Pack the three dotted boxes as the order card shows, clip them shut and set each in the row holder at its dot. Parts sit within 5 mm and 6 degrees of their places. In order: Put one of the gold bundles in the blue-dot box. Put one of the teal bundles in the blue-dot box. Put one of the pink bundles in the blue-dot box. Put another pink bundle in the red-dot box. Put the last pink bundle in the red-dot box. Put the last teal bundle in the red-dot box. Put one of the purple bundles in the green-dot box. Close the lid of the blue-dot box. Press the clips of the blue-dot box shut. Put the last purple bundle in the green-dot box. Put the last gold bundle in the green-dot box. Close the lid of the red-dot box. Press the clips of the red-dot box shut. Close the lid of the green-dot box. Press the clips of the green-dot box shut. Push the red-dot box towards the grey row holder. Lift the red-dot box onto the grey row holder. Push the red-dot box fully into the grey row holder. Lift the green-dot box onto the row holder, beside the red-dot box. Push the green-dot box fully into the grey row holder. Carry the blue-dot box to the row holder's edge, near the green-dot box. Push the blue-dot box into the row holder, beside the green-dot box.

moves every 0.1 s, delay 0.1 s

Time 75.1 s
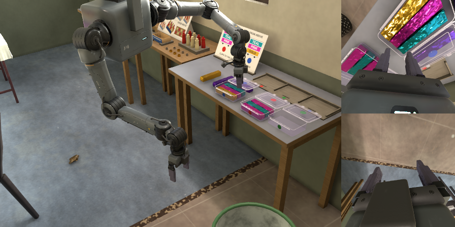C532 R497774550500600500440500420094e422707599 L590739696509600501528496596041e550640751

L485501534500483498500
L485502533499483498500
L486502534499482498500
L486501534499482498500
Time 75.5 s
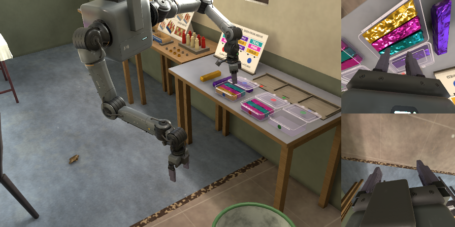C532 R497774550500600500440500420094e422707599 L584739711512599503502497600041e543635763

L486501533499483498500
L485501534500483498500
L485501533500483498500
L488502527499483498500
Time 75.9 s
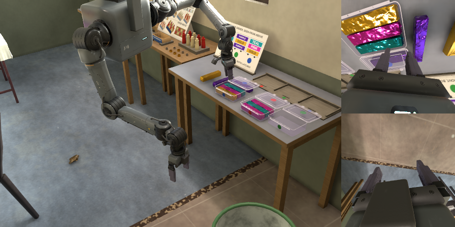C532 R497774550500600500440500420094e422707599 L578740727514599506475498597041e536628771

L491503521499484498500
L491509520500487499500
L490515521500489499500
L491518516500492499500
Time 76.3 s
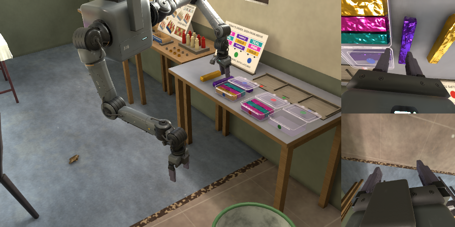C532 R497774550500600500440500420094e422707599 L574743737515599508454499589041e531623774

L495516509500495500500
L498510503500497500500
hold
hold
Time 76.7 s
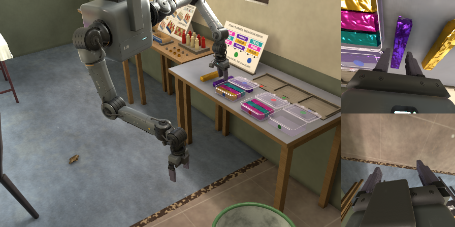C532 R497774550500600500440500420094e422707599 L573748740515599509448500585041e532624774

hold
hold
L501504500
L501509500
L501511500
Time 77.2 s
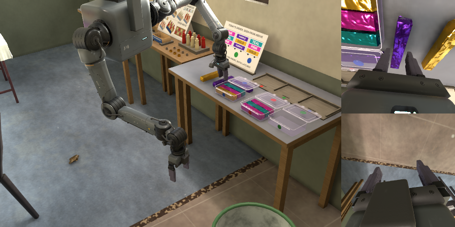C532 R497774550500600500440500420094e422707599 L573749740515598509448500585041e532625774

L500510501
L500506501
hold
hold
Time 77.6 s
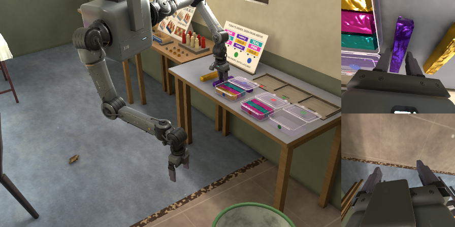C532 R497774550500600500440500420094e422707599 L573753741515598509448500585041e533627773

L500500500500500500487
hold
hold
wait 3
L500492500500500500496
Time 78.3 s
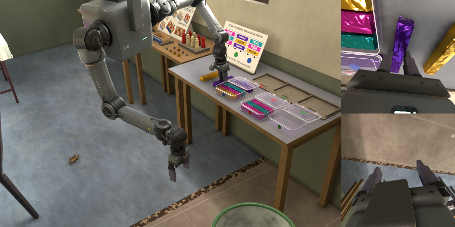C532 R497774550500600500440500420094e422707599 L573753741515598509448500585031e533627773

L501482499
L504468498e488486509
L506459496500501500500e487486509
L512466493502505501500e495494503
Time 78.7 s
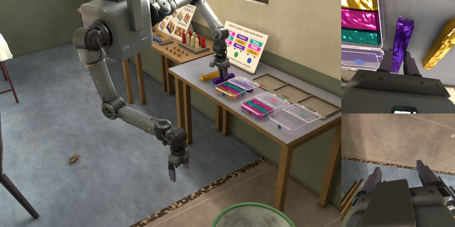C532 R497774550500600500440500420094e422707599 L574745740515598509448500585031e531623775

L519481490504510501500
L527492485506513500500
L531498481507516500500
L533500480507517500500
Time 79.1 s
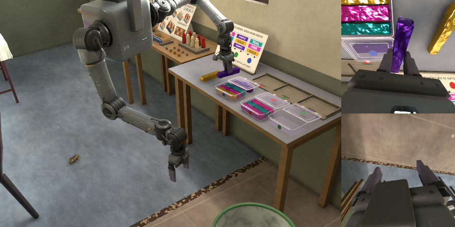C532 R497774550500600500440500420094e422707599 L581735736516598512460495591031e532624774

L534500480507516500500
L535500480507516500500
L535500479507517499500
L535500479507517499500
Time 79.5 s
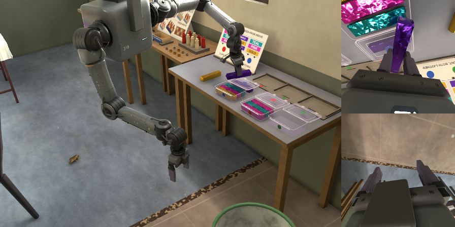C532 R497774550500600500440500420094e422707599 L596735726520596518484485598031e542633764

L534500480507517500500e521512472
L535500480507516500500
L536499479507516499500
L534500479507517499500
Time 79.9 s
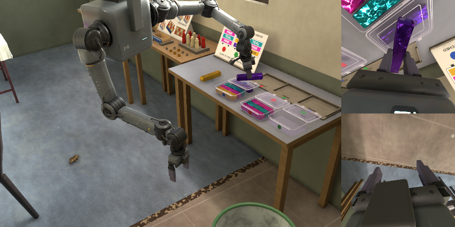C532 R497774550500600500440500420094e422707599 L611735716526594522509475596031e550639752

L535500479507517500500
L535500480507516500500
L535499479507516499500
L534500480507516499500
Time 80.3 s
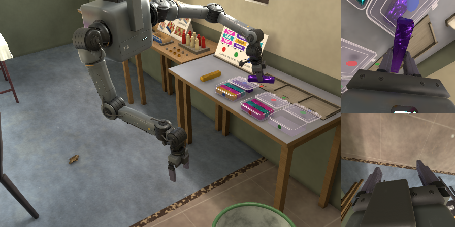C532 R497774550500600500440500420094e422707599 L626735707532592525533465588031e556644738

L532500481506515500500
L524500485504512500500
L516500490503508499500
L507500496502504499500
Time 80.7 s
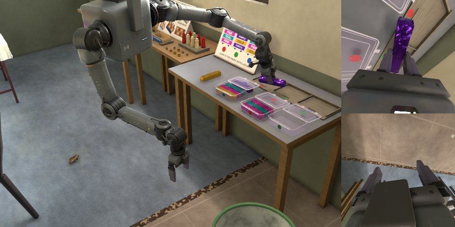C532 R497774550500600500440500420094e422707599 L639735698537589525551458575031e560645725

L502500499
hold
hold
B500500499
B500500491
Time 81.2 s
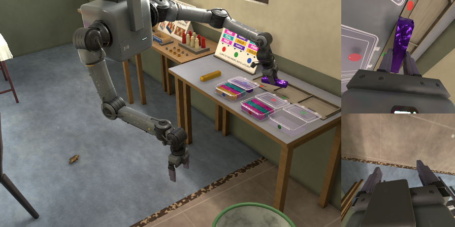C532 R497774550500600500440500420094e422707599 L641735697539588525553456573031e560646723

B500500476
B500500459
B500500446
B500500437
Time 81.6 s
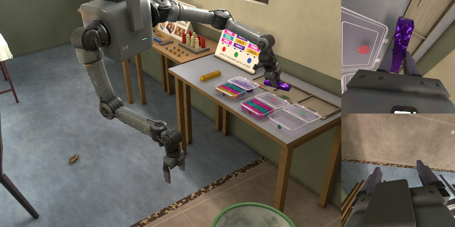C532 R489774547500600500434500425094e417707600 L642735683541589522558456569031e564646714

B500500433
B500500436
B500500443
B500500453
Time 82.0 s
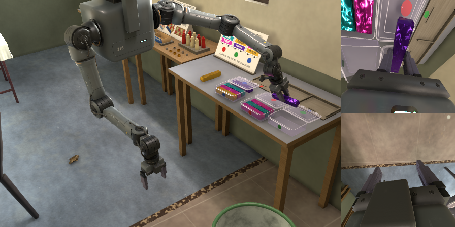C532 R465774538500600500421500439094e405707605 L642735641544589514570456556031e571646688

B500500468
B500500485
hold
hold
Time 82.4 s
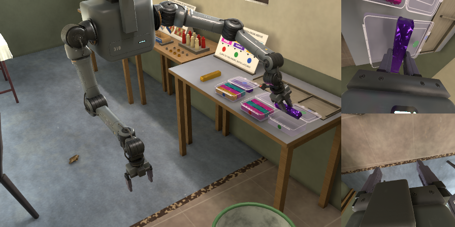C532 R451774535500600500415500448094e399707608 L638735620546589509575456549031e573646673

hold
hold
L500500499
L501499498
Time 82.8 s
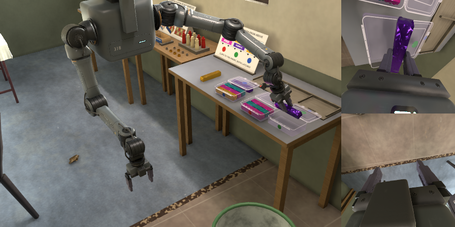C532 R452774535500600500415500447094e400707608 L639735621546589509575456549031e573646674

hold
L501499499
hold
hold
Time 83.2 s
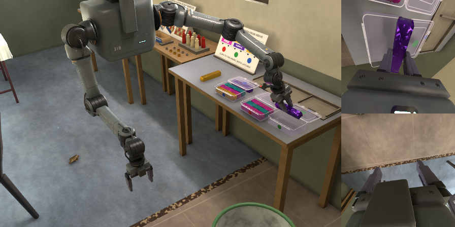C532 R452774535500600500415500447094e399707608 L639735620546589509575456549031e573646673

L503506498
L506513496
L507520495499500500500
L507524496
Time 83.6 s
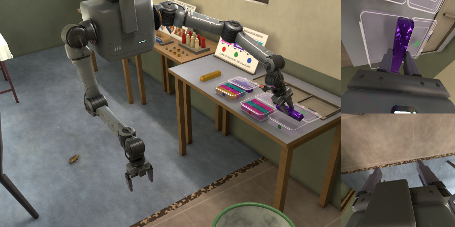C532 R452774535500600500415500447094e399707608 L641739619545589509575456549031e572647670

L504524499
L502520500
L501516501
L501511501500500500510
